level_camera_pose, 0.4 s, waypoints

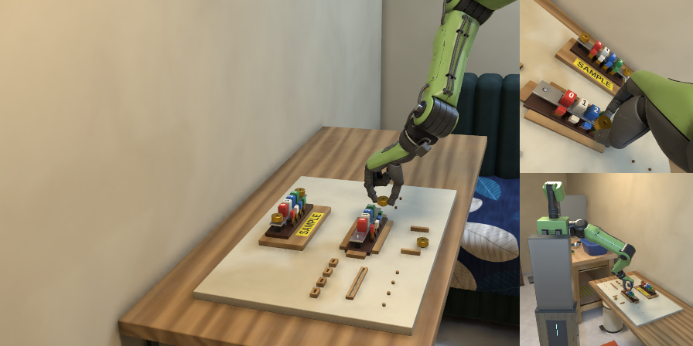R 243 566 1361, 4 99 10, -88 -2 47, 10, tips 16 30 125, 15 65 126, 7 44 66, -10 42 59. Base. Camera 1491, -2 34 94, 100 5 0
R561642590504599510412498547010t500500500i500500500m500500500r500500500 B500500500

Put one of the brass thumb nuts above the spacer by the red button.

R549641574501600508400500505000t500506499i501494499m499500501
